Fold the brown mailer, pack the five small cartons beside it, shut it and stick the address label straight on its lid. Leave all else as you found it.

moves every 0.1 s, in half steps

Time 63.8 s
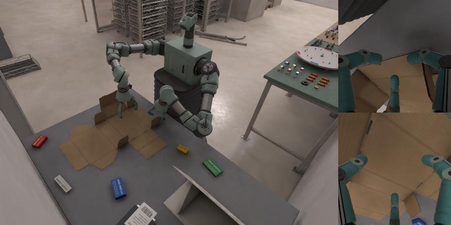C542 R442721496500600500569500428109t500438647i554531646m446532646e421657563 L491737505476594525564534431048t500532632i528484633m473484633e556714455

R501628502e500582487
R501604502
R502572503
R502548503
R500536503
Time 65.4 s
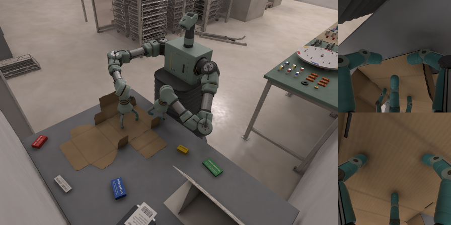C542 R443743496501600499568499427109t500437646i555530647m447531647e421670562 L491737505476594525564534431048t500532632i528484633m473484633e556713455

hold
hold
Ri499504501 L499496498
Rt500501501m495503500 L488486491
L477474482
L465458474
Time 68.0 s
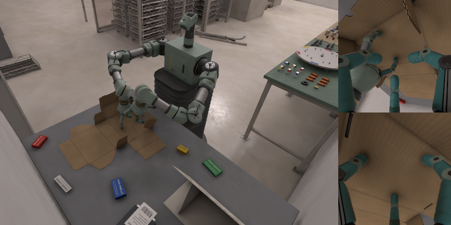C542 R442743495501600499567499426110t500437647i554532647m444532647e421670561 L461718477476594525564534431049t500534634i528484633m473484633e538692452

L429484435480500520500t500498499
L424504432473500528500t500498498
Ri505502500 L422510429471500532500e485522514
L422512429470500533500e484526515
Rm502502500 L425512433471498532500e488520511
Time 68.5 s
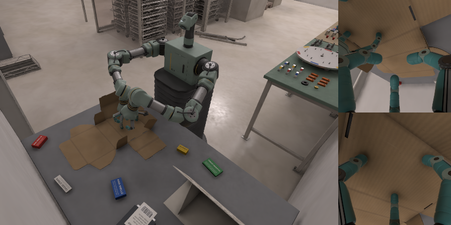C542 R442743495501600499567499426110t500437647i554532646m445532647e421670561 L444717462459591508557533425048t500532632i528484633m473484633e533691454

Ri506502500 L446508451478498524500e494508505
Rm503502500
Rm503501501
hold
hold
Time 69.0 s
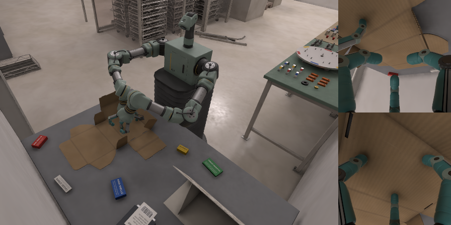C542 R442743495500600500567499426110t500437647i554532646m445532646e421670561 L438718457451587501555532423048t500532632i528484633m473484633e533691454

Rt500499500 L500500500
hold
Rm504501501 L486502488495500506500
L463506468486500515500
Ri506501501 L440512447476500525500e486514511
L425514433472500529500e482518516
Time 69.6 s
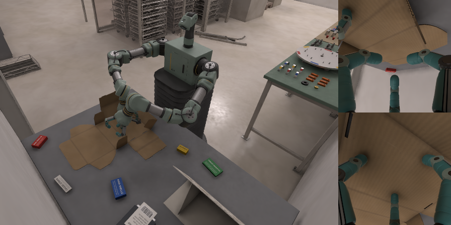C542 R442743495501600499567499426110t500437646i554531646m445532647e421670561 L434719452446584497553531421048t500532632i528484633m473484633e532693455

L437528442475500526500e488528517
L466554465483500518500
Ri506502500m504500501 L496578488
L513592500
L522576509
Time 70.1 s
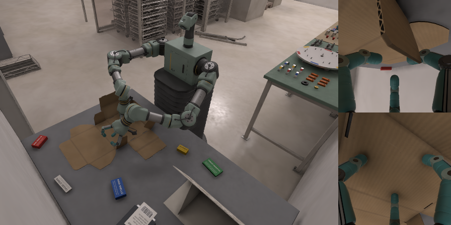C542 R442743495501600499567499426110t500437646i555531647m445532647e421670561 L426730445437576488549528417048t500532632i528484633m473484633e532701458

Rt500500501 L525540516
L529494526503500498500
L535460534505500494500
L539448538507500492500
L539452538507498492500
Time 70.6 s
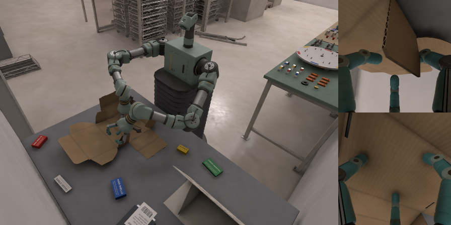C542 R443743495500600499568499426111t500437647i557530647m447533647e421670561 L432731450438577489550528418048t500533633i528484633m473484633e537703456

Rm501498501 L540462537507498492500t500499500
Ri502503500 L538468537507498492500
Ri501504500 L539474538507500492500
Ri500504500m499496501 L540482540507500492500t500498499
Ri499504500m498496501 L540490540507500492500
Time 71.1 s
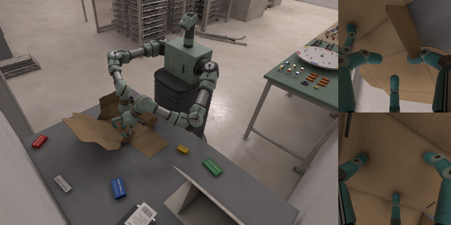C542 R443743495500600499568499427111t500437647i558530646m448534647e421670561 L441724457441581492551529419048t500532633i528484633m473484633e541699453

Ri498504500m497496501 L542494539507498492500
Rm497495500 L542500543507498492500t500499499
Ri497504500m497495500 L549510548508498491500
Rt500500499i497505501m496494501 L546520545510498493500
Ri497505501m496494501 L539528538508500494500t500501501
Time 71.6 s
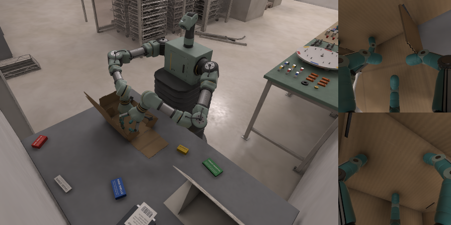C542 R443743496500600499569499428111t500437646i557531646m447533646e421670561 L450724466445583495552530420046t500530631i528484633m473484633e545699451

Ri496505501 L528530527507506492500
L518530517506520485500t500503502
Rt500500501i496504501m496494500 L513528510507530480500t500504503
Ri495504501 L509526508508538477500t500505504
L505526506508534481500t500506504
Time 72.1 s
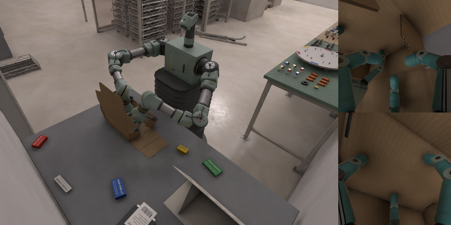C542 R443743496500600499570499428112t500437646i557532646m444531646e421670561 L454727469455589505543526413045t500528630i528484633m473484633e546697451

Rt500500501 L502522503509524488500
Ri494504502
Rm499496501
L497520500504502499500t500507504
Ri493503502
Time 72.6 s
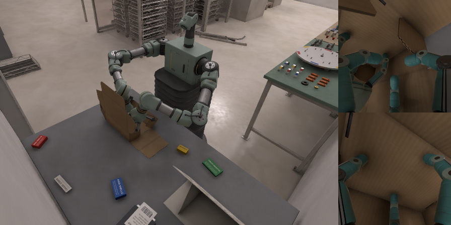C542 R443743496500600500570499428112t500437647i556532647m444531647e421670561 L455728470459591508538525411045t500528630i528484633m473484633e545695450

Lt500508504
R496522505t500500501i494503502m501496501
R496502505i496502501m500498501
R499480508500502503500t500503500i497499500m504499500
R510464520496490505500t500510499i492495499m510495499
R522450533493476508500i492494499
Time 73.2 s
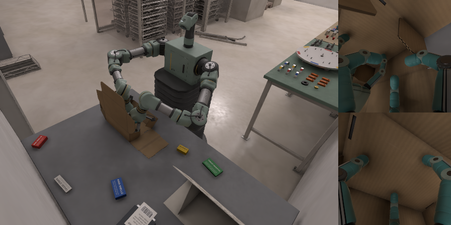C542 R443741497500600500570500429104t500441647i552531647m448529647e421668562 L455728470459591508538525411045t500528630i528484633m473484633e544695450

R535446546490464510500t500508500i491494500m510495500 Lt500508505
R537450552490458510500t500504500i490494500m511494499
R537452552488456511500t500504500i489494498m511494496 L499518498t500508505
R537454552490456510500t500505500i490494494m511494492
R538456551490456510500t500508498i490494490m511494488
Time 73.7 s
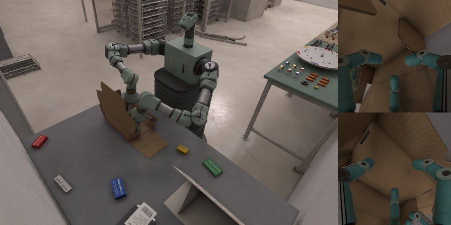C542 R450731506494599491587501451072t500451647i537521644m465520642e417660570 L455728470459591508538525411045t500528630i528484633m473484633e545695450

R538456551490456510500t500512492i491495488m504498494
R537456552490456510500t500512489i496498494m504498494 Lt500509504
R537454552490456510500t500510490i499500500m500500499
R537456552490456510500t500513496i489494495m513493492
R537458550490456510500t500497503i498499498m501500499
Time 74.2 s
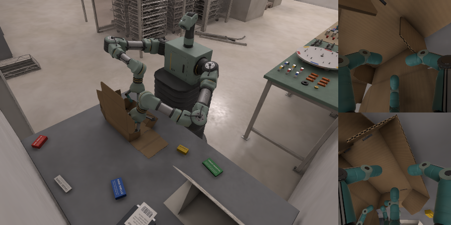C542 R457722517491598481598505480046t500469635i527516635m474515633e414652577 L455728470459591508538525411046t500530630i528484633m473484633e545695450

R537466540490456510500t500498500
R537478530491456512500t500497496e501472512 Lt500507504
R537496512491456512500m497501501e505484496
R537514500488456511500e508498484
R538532484490456510500 Lt500506505
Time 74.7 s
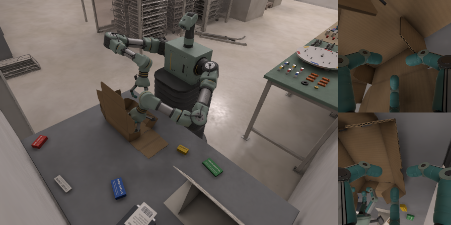C542 R465719522490595470599513510048t500468632i527516633m473516633e415647579 L455728470459591508538525411046t500530630i528484633m473484633e544695450

R538544471490456510500
R538550464490456510500
R537552462488456511500 Lt500506504
R537552462488456511500
R537554462488456511500
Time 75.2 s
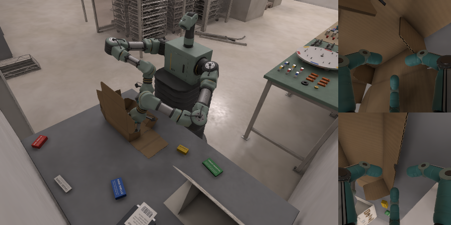C542 R472727516494592462591521536048t500468632i527516633m473516633e417654570 L455728470459591508538525411046t500529630i528484633m473484633e545694450

R538554464488456511500
R532554463489458508500e513536468
R511550462492470506500e508538481
R486542461495482504500e500532497
R468518461e493514510 Lt500507504
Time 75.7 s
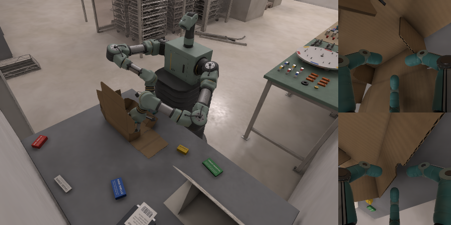C542 R477739507499589454576530558048t500468632i527516633m473516633e420661564 L455728470459591508538525411046t500529630i528484633m473484633e544695450

R461488462
R460470460
R460468460
R457476460
R458484461
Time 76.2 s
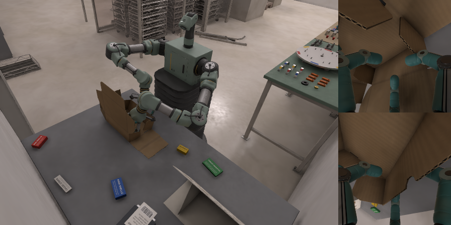C542 R470736499500589454575530559048t500468632i527516633m473518633e418659567 L455728470459591508538525411046t500529630i528484633m473484633e544695450

R468492471
Rm499497500
Rm499496500
hold
Ri501498499m499495500
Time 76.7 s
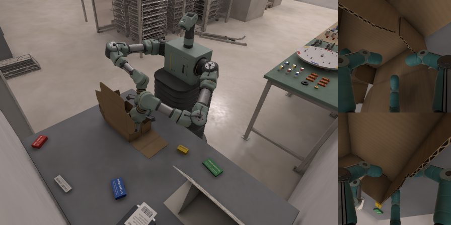C542 R466735496500589454575530559049t500468632i527517633m473518633e418658568 L455728470459591508537525411046t500529630i528484633m473484633e544695450

Rm498495500
Rm498495500 L501518502510504500500
Rm498495500 L504514502516512501500t500506504
L507512502520518500500
Rm497495500 L508510501523524500500
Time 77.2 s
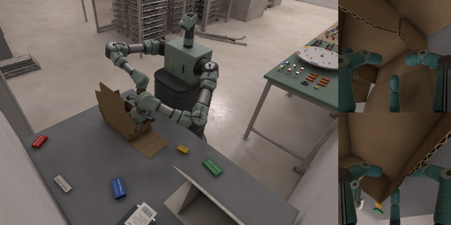C542 R466735496500589454575530559048t500468632i528516632m473517632e418658568 L455727470459590513533528410046t500530631i528484633m473484633e545695450

Ri500499500m497495500 L510510503524526502500t500505504
L511510502522528503500
Rm497495500 L511510502521530504500
Ri499500500 L512510503519530506500
L512512503518534507500
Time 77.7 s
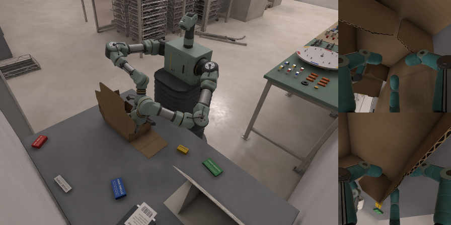C542 R466735496500589454575530559048t500468632i528515632m473516632e418658568 L457726470462587530515538409046t500529631i528484633m473484633e547695449

L515512504515538504500
Rm497495500 L516514505510544503500
L516516505504548502500
L518518504499548506500
L518520504494546509500
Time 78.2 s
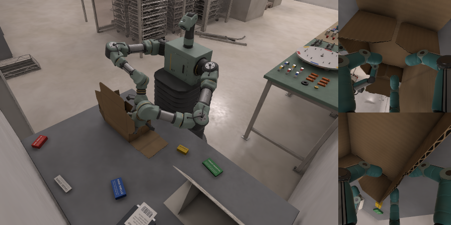C542 R466735496500589454575530559048t500468632i527515632m473516632e418658568 L461726470470586542487541409046t500529631i528484633m473484633e546692449

L514522505490538513500
L509524506487524512500
L505524506484512512500
Rm497496501 L503524508483504510500
Rm497497501 L502524506486502508500t500506503
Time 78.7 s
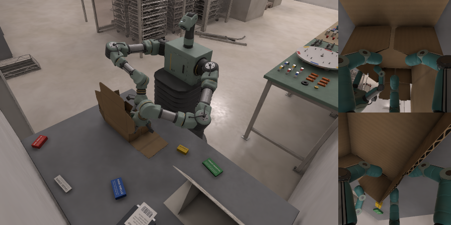C542 R466735496500589454575530559048t500468632i527515632m472515632e418658568 L463727470469588536469527409046t500529631i528484632m473484633e549692448

hold
L501518504t500506503
Li503498502
Rm499499500
Li504498503
R501492502502502499500m500499500 Li505498503
R505458506502508493500e499472508 Li506498503
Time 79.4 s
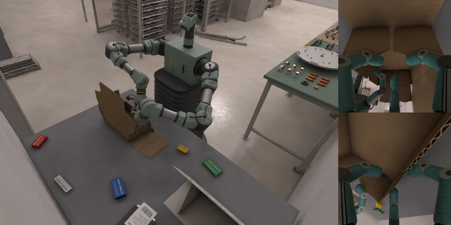C542 R466735495500589454575530559048t500468632i527515632m471515633e418658568 L463728471467589532468522408044t500530631i525485631m473484633e551692448

R505420514504514485500m500500499e495452524 Li506497503
R486400528505520476500e480446557 Li507497504
R457402540505522474500m501502499
R424422552507522472500m501502500 Li508497504
R403438557505522474500 Li509497504
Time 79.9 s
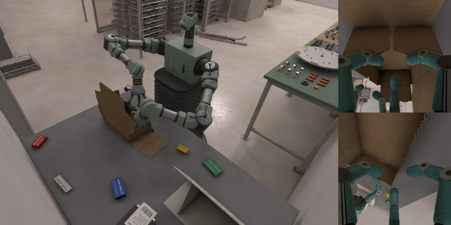C542 R461718501507590456585518549048t500468632i527516632m472515632e414650579 L463728470467589533468522408044t500530631i525485632m473484633e550692448

R392450563506522475500
R391456564506522475500 Li510496504
R389458565506520475500
R389460565506520475500 Li510496504
R390470570500514477500e490516610 Li510495504
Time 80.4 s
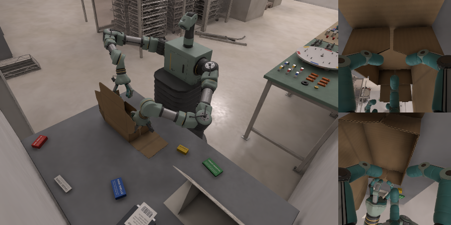C542 R439709514516589458593500536048t500468632i527515632m472516632e408651605 L462728471467589533468522408045t500530631i526485632m473484633e550692448

R391482574494508479500 Li511495504
R391496579488500481500
R395510581487498482500
R408540574485496484500 Li511495505
R427570559484496485500
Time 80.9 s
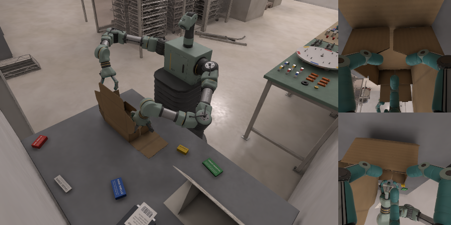C542 R419708528527584453593489534048t500468632i527516632m472516632e407658627 L462728471467589533468522408045t500530631i527485632m473484633e550691448

R456600535485496486500
R482610516490498490500 Li511494505
R498584501494498495500
Li512494505
hold
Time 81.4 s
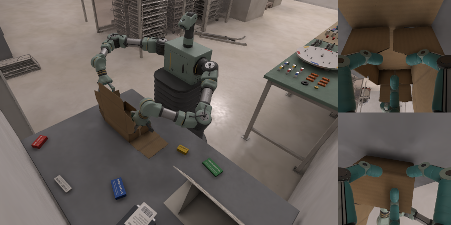C542 R412726533534578447591485537048t500468632i527516632m472516632e408670632 L462727471467589533468522408046t500530632i527485633m473484633e550691448

hold
R503498500
hold
hold
hold
R503496498
Li512495504
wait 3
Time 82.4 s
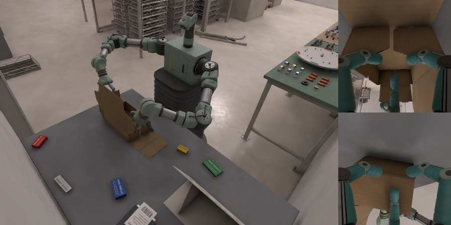C542 R412727533534578447592485537048t500468632i527516632m472516632e408670632 L462727471467589533468522408046t500530632i528484633m473484633e550691448

R520496483
R536494468
R551490454e491490462
R553490450
R556492448501500502500
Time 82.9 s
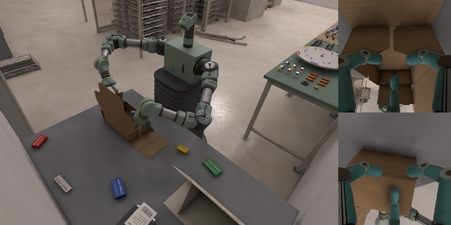C542 R419726526534578447592485537048t500468632i527516632m472516632e407669628 L462727471467589533468522408046t500530632i528484633m473484633e550691448

R559498446504502502500 Li511494503
R553506450505502504500
R546512458508502507500
R534520469507502510500m501500500 Li511495504
R526526478510502510500m500500501
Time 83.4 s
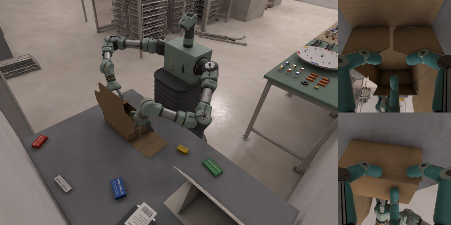C542 R428728518531581450593487536046t500468632i527516632m475514630e406668617 L462727471467589533468522408047t500530632i528483633m473484633e550691448

R519532488512504513500 Lt500504503
R516536495518504517500m497502504 Li510496504
R513542500521506522500m497503504
R508544501525506524500t500500501m499502502
R504542499525506524500t500503500i497498499m505498498 Li510497504
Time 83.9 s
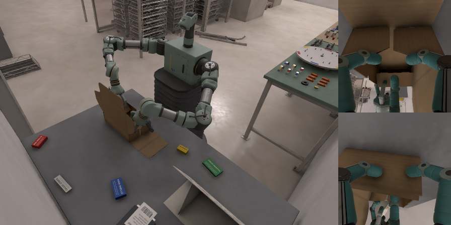C542 R430734517520589458595494532050t500467632i527515632m470517634e406665609 L462727471468589533468522408047t500530632i528483632m473484633e550691448

R502538499524506525500t500504500i495498499m508496497e507476435
R500534500524506525500t500504499e510474433
R498530501522504523500t500503499i496498499m506497498 Li509497504
R498522501t500503498i496498498m505497498 Li509498504
Rt500506498i494497498m507496498
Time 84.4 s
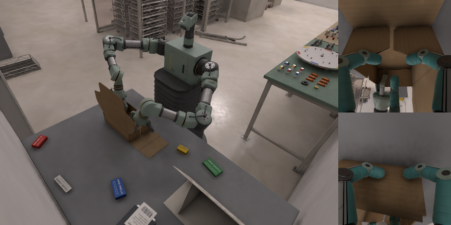C542 R430741517505596472596504528038t500472631i523512631m476514630e407660597 L463727471468589533468522408047t500530632i528483632m473484633e550691448

R497504502499500498500i494497498m508496498
R498500504491498492500t500505499i494498498
R498500504488498487500t500505498i494498498m509495497
R498498504486496485500t500506498i494498498m510494496
R498496504485496484500t500506498i493498497m512493495 Lt500505502i509499504
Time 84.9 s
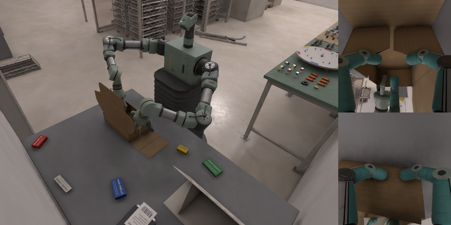C542 R430741518509594468596501529031t500476630i518509629m477513632e406663601 L462727471468589533468522408047t500530632i528483632m473484633e550691448

R496494505484496485500t500506498i493498497m513493494
R496494505484496485500t500506498i493498497m514492493 Li509499505
R496492505484496485500m515491491
R496492505485496484500t500505497i494498497
R496492505485496484500t500505497m517490489
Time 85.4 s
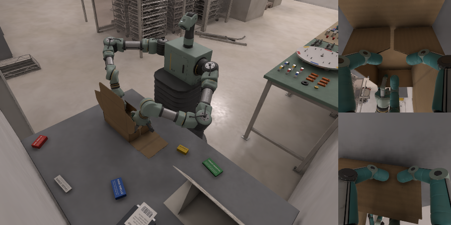C542 R429741518521588458594493532025t500480629i513505627m476514634e405668609 L463727471468589533468523408047t500531632i527484633m473484633e550691448

R496494505489496488500t500505498i495499498m518490488 Li510499504
R496494505492498493500i495499498 Lt500503502
Rt500504499m519489487
Ri495500498m520489485
Rt500505498i495499498 Li510500504
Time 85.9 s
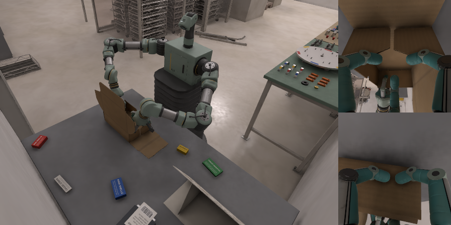C542 R429740518525586455594491534022t500482628i511504625m476514635e405670612 L463727471468589533468523408047t500531632i527484633m473484633e550691448

Rm521488484
Rt500505498i495499498
Rm522487483
Rt500504498i496500498m522487482
Rt500505498i496500498m523487481
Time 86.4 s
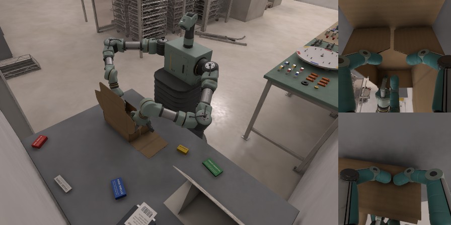C542 R429740518525586455594491534018t500484627i508502624m477513635e405670612 L463727471468589533468523408047t500531632i527484633m473484633e550691448

Ri495500498 Lt500503502
R498494504495500496500t500505498m524486480 Li510500503
R498492504492498493500i495500498 Lt500502502
R498490504491498492500t500506497m524485479
Ri495499497
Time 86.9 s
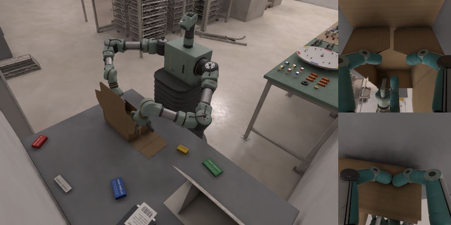C542 R429740518527584452593489534015t500486626i506501622m478514635e405671613 L463727470468589533468523408047t500530632i528484633m473484633e550691448

Ri495499498m525485478 Li509501504
Rt500506498i495500498m525485477
Rm525485477
Ri495499498m525485476
Ri494499498m525484476
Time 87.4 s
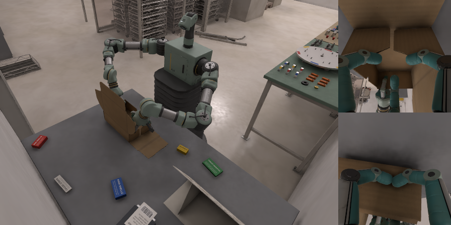C542 R429740518528583452593489534013t500487625i505501622m479513634e405672614 L463727470468589533468523408047t500530632i528484633m473484633e550691448

Li508501504
hold
hold
hold
R498492504494498495500
R498490504491496492500
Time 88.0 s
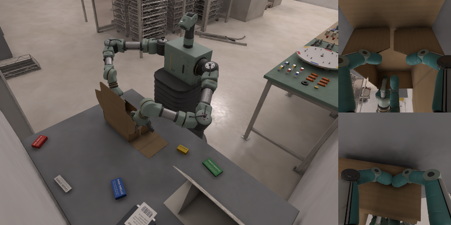C542 R429739518528583452593488535012t500487625i505501622m480512634e405672614 L463727470468589533468523408047t500530632i528484633m473484633e550691448

R496490505491498492500
Li507501504
hold
hold
Li507502503
hold
Lt500503502
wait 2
